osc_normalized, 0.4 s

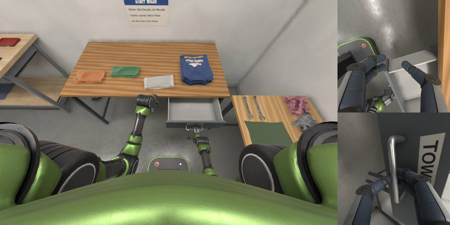R 411 -230 701, 83 0 -56, 56 0 83, 0, tips 0 -6 143, 12 6 145, -12 6 145. L 520 108 902, 5 0 -100, 92 -39 5, 34, tips 0 26 146, 12 -25 147, -12 -25 146. Base. Head 0 63. Camera 98 0 1663, 45 0 -89, 0 -100 0

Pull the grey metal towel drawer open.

[-0.094, 0.002, -0.006, 0.000, 0.000, 0.000, 1.00, 0.000, 0.000, 0.000, 0.000, 0.000, 0.000, 0.000, -0.010, -0.004, 0.000, 0.000, 0.000, 0.000, 0.000, 0.000, 0.47, 0.000, 0.000, 0.000, 0.000, 0.000, 0.000, 0.000, 0.000, 0.000, 0.000, 0.000, 0.000, 0.000, 0.000]
